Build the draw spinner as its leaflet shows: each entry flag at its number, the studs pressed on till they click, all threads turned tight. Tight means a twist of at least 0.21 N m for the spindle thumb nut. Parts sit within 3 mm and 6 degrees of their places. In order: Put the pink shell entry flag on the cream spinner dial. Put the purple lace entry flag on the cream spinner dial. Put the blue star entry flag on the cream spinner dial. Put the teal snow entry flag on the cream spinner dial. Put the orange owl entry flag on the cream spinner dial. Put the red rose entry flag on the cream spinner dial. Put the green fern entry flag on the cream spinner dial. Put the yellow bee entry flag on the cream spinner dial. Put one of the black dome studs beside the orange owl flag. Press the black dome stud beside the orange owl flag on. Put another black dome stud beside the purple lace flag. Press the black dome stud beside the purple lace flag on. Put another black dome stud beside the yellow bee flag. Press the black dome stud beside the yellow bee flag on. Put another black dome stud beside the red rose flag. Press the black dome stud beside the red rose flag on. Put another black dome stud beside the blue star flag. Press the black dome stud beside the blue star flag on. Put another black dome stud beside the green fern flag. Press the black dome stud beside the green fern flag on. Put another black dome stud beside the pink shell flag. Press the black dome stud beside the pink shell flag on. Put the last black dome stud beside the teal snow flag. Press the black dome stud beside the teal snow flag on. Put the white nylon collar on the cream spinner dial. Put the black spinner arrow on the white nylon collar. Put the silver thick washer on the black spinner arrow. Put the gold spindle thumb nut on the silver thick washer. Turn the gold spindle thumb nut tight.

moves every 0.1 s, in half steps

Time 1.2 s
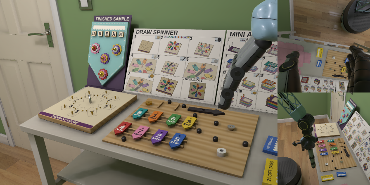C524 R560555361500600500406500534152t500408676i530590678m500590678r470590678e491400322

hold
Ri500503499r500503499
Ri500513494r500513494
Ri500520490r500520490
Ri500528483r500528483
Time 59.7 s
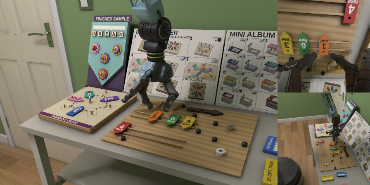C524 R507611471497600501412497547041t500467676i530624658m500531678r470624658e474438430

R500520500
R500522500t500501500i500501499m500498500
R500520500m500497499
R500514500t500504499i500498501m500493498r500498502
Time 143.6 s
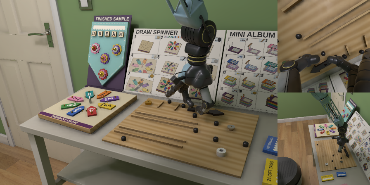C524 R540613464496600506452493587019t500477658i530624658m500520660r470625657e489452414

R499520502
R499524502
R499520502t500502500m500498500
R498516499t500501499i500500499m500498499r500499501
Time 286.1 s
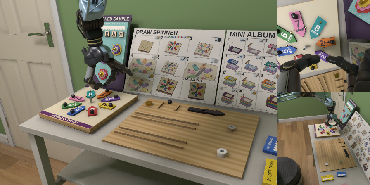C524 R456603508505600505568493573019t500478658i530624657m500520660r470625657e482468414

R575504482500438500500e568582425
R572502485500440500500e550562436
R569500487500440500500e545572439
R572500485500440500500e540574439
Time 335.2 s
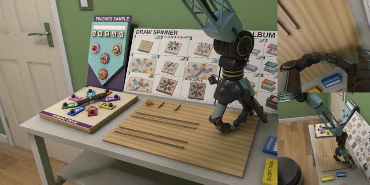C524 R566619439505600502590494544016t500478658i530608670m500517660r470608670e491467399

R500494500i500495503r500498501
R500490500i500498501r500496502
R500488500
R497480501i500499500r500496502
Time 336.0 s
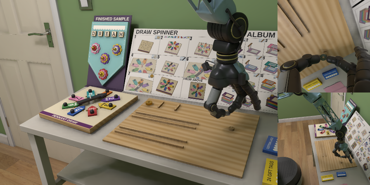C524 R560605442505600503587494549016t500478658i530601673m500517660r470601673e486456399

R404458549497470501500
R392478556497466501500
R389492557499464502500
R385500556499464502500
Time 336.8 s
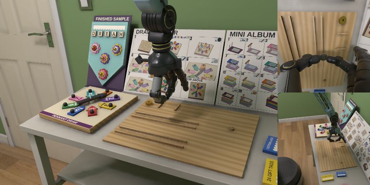C524 R515601464504600505552494585016t500478658i530600673m500517660r470601674e468437411

R385500556499464502500e464484528
R387500556499464502500e460486533
R387498556499464502500e456488538
R387500556499464502500e456490538
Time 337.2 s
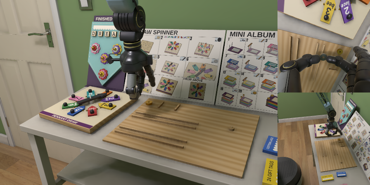C524 R487601477501600505524495597016t500478658i530600673m500517660r470601674e459434418

R387502556500466500500e456492538
R387500556500466500500
R387500556500464500500
R387500556499464502500
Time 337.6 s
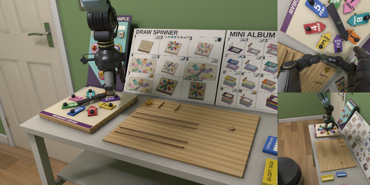C524 R466601488501600505501495600016t500478658i530600673m500517660r470601674e448433427

R390502555499466502500
R401506548500468500500
R416510540502474501500
R443514528502482501500
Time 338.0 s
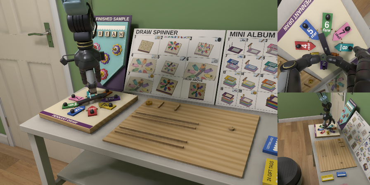C524 R442603499499600505476495597016t500478658i530600673m500517660r470601674e439434435

R470516515500490500500
R487510506
hold
hold
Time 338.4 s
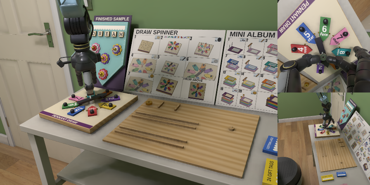C524 R440605500499600505473495596016t500478658i530600673m500517660r470601674e436436438

hold
hold
R500500500
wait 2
R498504499
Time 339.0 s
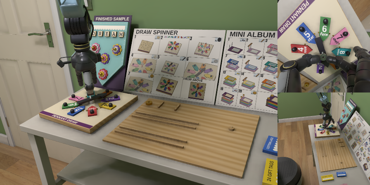C524 R440605500499600505473495596016t500478658i530600673m500517660r470601674e437436438

R499508497500498500500
R499510497
R500510500
R500508500
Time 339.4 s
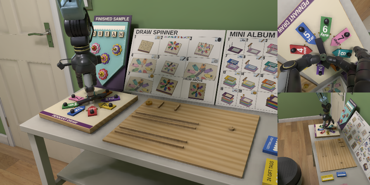C524 R440607500499600505472495596016t500478658i530600673m500517660r470601674e437437438

R498508499
R498506499
R500504500
R500502500
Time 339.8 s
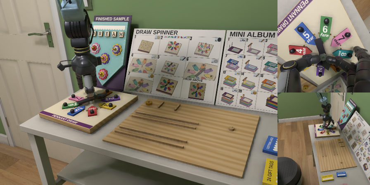C524 R440608500499600505472495596015t500478658i530600673m500516660r470601674e437438439

hold
hold
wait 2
R500504500
R500508500
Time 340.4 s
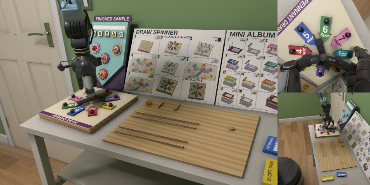C524 R439609500499600505472495596015t500478658i530600673m500516660r470601674e437438439

R500510500
R500508500t500503499m500496498
Rt500501500m500499500
R500502500t500499500m500501500
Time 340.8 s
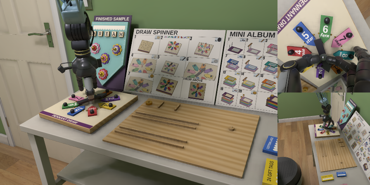C524 R440610500499600505472495596015t500478658i530600673m500516660r470601674e437439440

hold
Rt500498500m500502500
Rt500496500i500511494m500506500r500511494
Rt500495500i500515491m500507500r500516490
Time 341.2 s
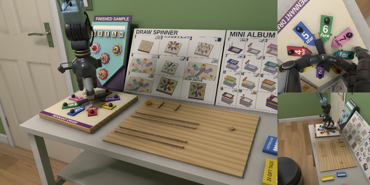C524 R440610500499600505472495596021t500476658i530606671m500520660r470607671e437440440

Rt500497500i500516490r500516489
Ri500513490r500512490
Ri500510492r500509493
Ri500507494r500506495
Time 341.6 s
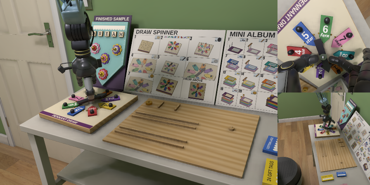C524 R440610500499600505472495596027t500473658i530621659m500524660r470623659e437440440

Rr500503497
R500496500t500499500m500501500
R503484499500498500500t500496500i500501499m500504500r500504496
R509474499500490500500m500504500r500505496
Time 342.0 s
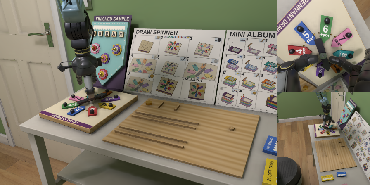C524 R440608500499600505471495596031t500472658i530624657m500526660r470620661e437439440

R528472497500470500500
R552478494498448499500r500504496
R570486491498430499500
R578490492500420500500r500501499
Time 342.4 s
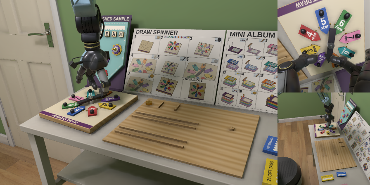C524 R451604499498600503434496575035t500470658i530624657m500528660r470625657e449438432

R578494492500418500500
R576498493498420499500
R576500493498420499500
R576500493500420500500
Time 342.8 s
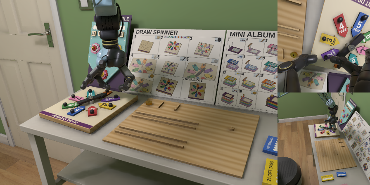C524 R468603497496600501403496523036t500469658i530624657m500528660r470625657e467446421

R575500490501422498500
R572502492501424498500
R570506493501424498500e559552454
R572510492501422498500e575578438
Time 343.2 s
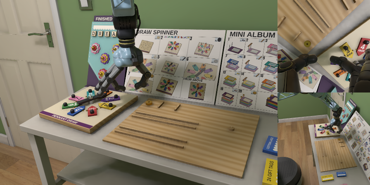C524 R484604496497600499406497465036t500469658i530624657m500528660r470625657e480456411

R575518490501422498500e579598431
R570530493501430498500e558590449
R556540495501440498500e533568477
R532542498501462498500
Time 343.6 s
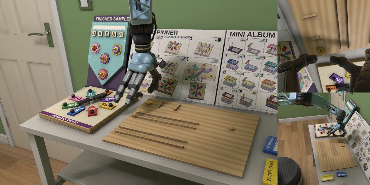C524 R497611494498600498434497425036t500469658i530624657m500528660r470625657e493475400

R515534500501484498500
R504520501
hold
R498500499500500500500
R498498499
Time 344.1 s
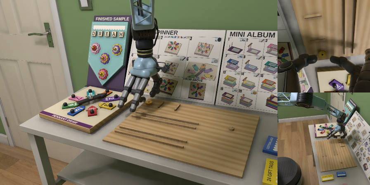C524 R498614494498600498437497422036t500469658i530624657m500528660r470625657e493479401

hold
hold
hold
R501510503
R503522503
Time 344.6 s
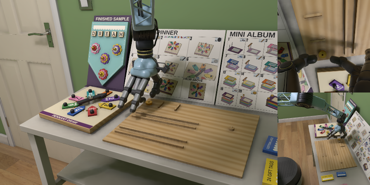C524 R498615494498600498437497422036t500469658i530624657m500528660r470625657e493479401

R503528503
R501526503t500502500m500498500
R500520500t500502499i500499502m500497499r500498502
R500512500t500502500i500501500m500499500r500499500
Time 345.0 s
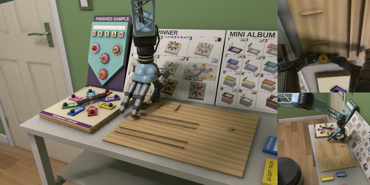C524 R499621495498600497437497422032t500471658i530625657m500526660r470624657e493483403

R500504500t500501500
Rr500501499
hold
Rt500501500m500498500
Rt500504500m500495500
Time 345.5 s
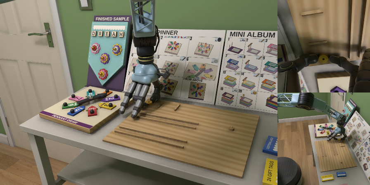C524 R499621495498600498437497422032t500471657i530624658m500526660r470625656e493483403

hold
Rt500504500m500495500
Rt500503500m500495500
Rt500499500m500498499r500499501
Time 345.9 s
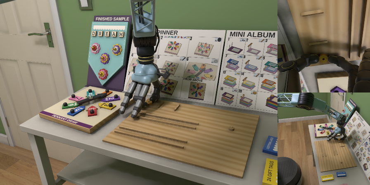C524 R499621495498600498437497422024t500475658i530624658m500522660r470625657e493483403

Rt500501499i500497502m500496498r500494505
Ri500493506r500493506
Rt500503499i500492507m500495498r500492506
Ri500493505r500492506
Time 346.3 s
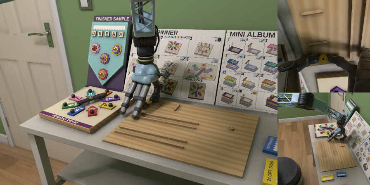C524 R499621495498600497437497422023t500474657i530619662m500521660r470618662e493483403

Ri500493505r500492506
Rt500503499r500492505
Ri500492506r500492505
Rr500492505
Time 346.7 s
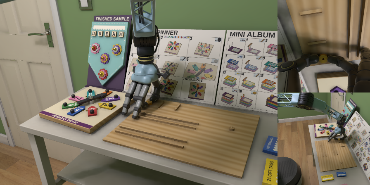C524 R499621495498600497437497423023t500475657i530617664m500521660r470608669e493483403

Ri500492506m500495498r500492504
R500498500
hold
R500498500503500499500i500495503r500499501
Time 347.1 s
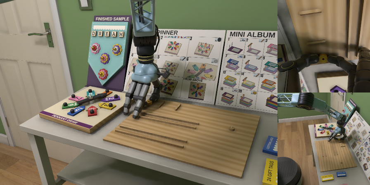C524 R499621495498600497437496423022t500475657i530614666m500520660r470600673e493483403

R502494501
R501490503i500495503
R499480502i500492505
R494466500e502480488
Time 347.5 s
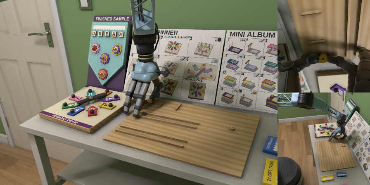C524 R499618495499600498437497423022t500475657i530610668m500520660r470600674e493481402

R479444501500496500500i500493504
R460428502500494500500i500495503
R424432507500490500500
R394450508500486500500i500496502e477448512
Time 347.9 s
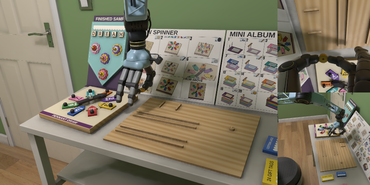C524 R490605496499600498440498420022t500475657i530603673m500520660r470600674e491470401

R377474511499482502500e476464524
R370490511499482502500e472474535
R369500510497482501500e469482543
R370502511498482499500e468488547
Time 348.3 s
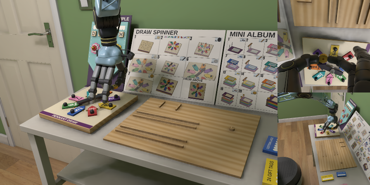C524 R462602497499600498451498413022t500475657i530600674m500520660r470600674e484463408

R384506509500484500500
R403512507499486502500
R436516504499490502500
R463516503
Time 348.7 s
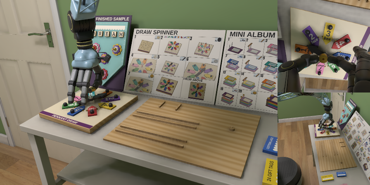C524 R442604499500600498461498408022t500475657i530600674m500520660r470600674e478462417

R483510501499498502500
hold
hold
hold
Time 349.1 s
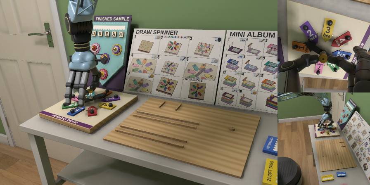C524 R440605499499600497461497408022t500475657i530600674m500520660r470600674e478463418

hold
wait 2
R500504500
R501508503
R501510503
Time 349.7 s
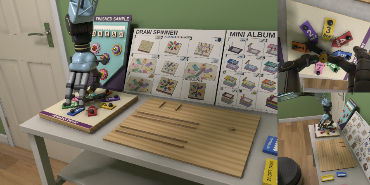C524 R440606499499600497461497408022t500475657i530600674m500520660r470600674e478464419

R499508502
R500506500
R500506500
R500506500
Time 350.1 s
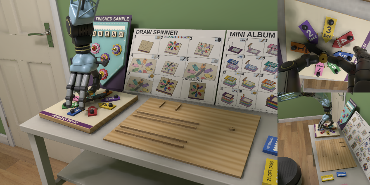C524 R440608499499600497461497408022t500475657i530600674m500520660r470600674e478465419

R500504500
R500502500
hold
hold
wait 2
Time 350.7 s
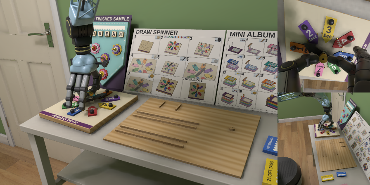C524 R440608499499600497461497408022t500475657i530600674m500520660r470600674e478465420

R500504500
R500506500500504500500i500501499m500496499r500501500
R500504500500526500500i500502499r500502499e500502500
R500502500500552500500i500503499
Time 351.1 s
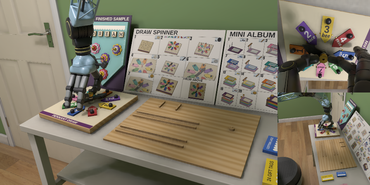C524 R439609499499600498449497414022t500475657i530601673m500521660r470602673e477465420

R500502500500572500500i500503499r500502499
R499502502499584502500i500502499r500502499e487482508
R499502502499588504500
R502502501499590504500
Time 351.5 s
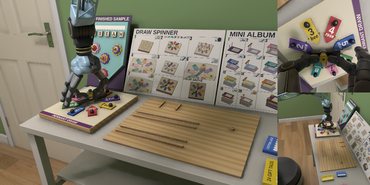C524 R439609499496600499409496460022t500475657i530604672m500521660r470603672e474461421

R499502502499590502500e462460521
R499500502501590503500e455454523
R501500503501592504500i500501499r500501499
R502500501501594504500
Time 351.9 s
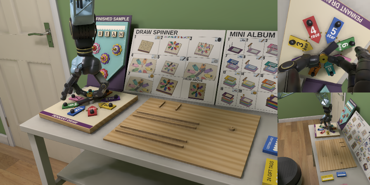C524 R439609500494600502404494527022t500475657i530604672m500521660r470604672e466453425

R502500501501594503500
R500500500501592503500
R500500500501592503500
R500500500501592503500
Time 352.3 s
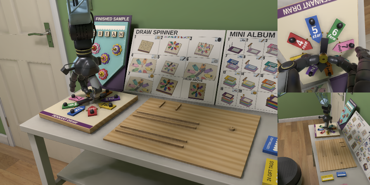C524 R440609500496600507445492583022t500475657i530605671m500521660r470604671e456445430

R500500500502594501500
R500500500502596501500
R499500502500598500500
R499500502500602500500
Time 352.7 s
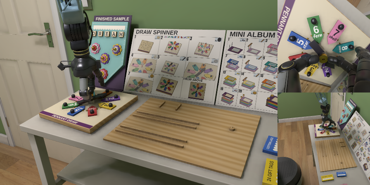C524 R440610500500600509505491599022t500475657i530605671m500521660r470604671e439439438

R499500502500606500500e421488536
R500500500500610500500
R500500500500612500500
R499500502500612500500
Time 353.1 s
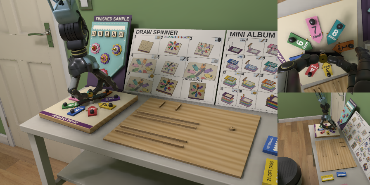C524 R440609500507600505583491555022t500475657i530605671m500520660r470604671e422437445

R499500502500612500500
R499500502500610500500
R497500501498610499500
R498502499497612501500
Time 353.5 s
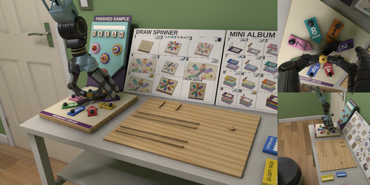C524 R440609499508600498596491475022t500475657i530605671m500520660r470604671e407438451

R498502499499612502500e451518522
R498502499500612500500
R497502501498612499500
R497502501497612501500e465522518
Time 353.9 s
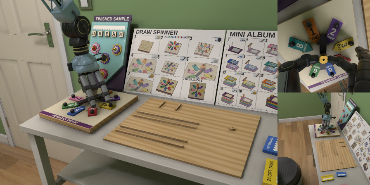C524 R440609499504600493545491411023t500476657i530605671m500522661r470604671e397443456

R496502501499602502500
R498502499499582502500t500501500m500494497r500501500
R496502501499554502500
R496502501500524500500
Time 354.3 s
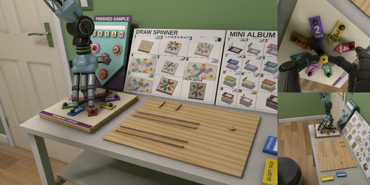C524 R440609499499600492493492401023t500476657i530605671m500522661r470606671e393446458

hold
hold
R498498499496496501500m500495498
R498496499493492502500m500498499
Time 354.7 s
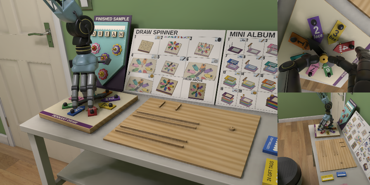C524 R440609499500600491492491401023t500476657i530605671m500522661r470605671e392446458

R498498499494472500500t500499500m500501500
R498502499497448501500
R498502499497420501500m500501500
R501502498498398499500t500498500m500501500
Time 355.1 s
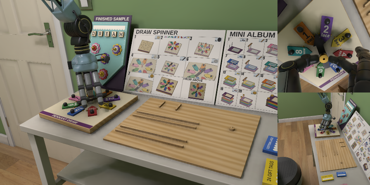C524 R440609499504599489538489408026t500475657i530605671m500524661r470605671e393445457

R501500498501388498500t500497500m500503500
R501500498500388500500t500493500i500506497m500506499r500505497
R502500501500388500500t500494500i500512492m500505499r500512492
R499500502500388500500t500496500i500514490r500514490e554478477
